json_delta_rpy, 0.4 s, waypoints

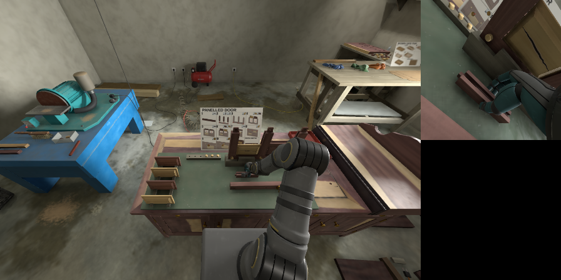R 501 -63 40, -7 2 -100, 100 1 -7, 25, tips 12 22 105, 19 59 104, 3 59 103. Base. Head 0 45. Camera 22 158 806, 71 0 -71, 0 -100 0

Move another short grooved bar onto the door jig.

{"arm": {"position": {"x": 2.5, "y": -27.6, "z": 75.9}, "grip": 0.49, "thumb": {"thumb_x": 0.0, "thumb_y": -8.5, "thumb_z": -0.3}, "index": {"index_x": 1.0, "index_y": 6.5, "index_z": 1.3}, "middle": {"middle_x": 2.2, "middle_y": 6.4, "middle_z": 2.2}}, "base": {"forward": 0.4, "left": -0.8, "turn_left": 0.1}, "head": {"pan": -0.2, "tilt": -0.1}}
